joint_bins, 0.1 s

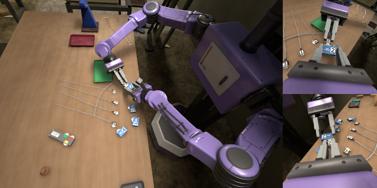R joints 84 50 76 76 134 92 -135, 506 -159 56, -31 87 -38, 94 34 2, 14. L joints 99 26 63 110 27 18 61, 478 -113 59, 33 -78 -53, -92 -39 0, 44. Torso joints 663. Camera 625 302 705, -25 -48 -84, -95 30 11

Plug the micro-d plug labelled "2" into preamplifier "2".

128 128 128 128 128 128 128 0 128 128 128 128 128 128 128 92 128
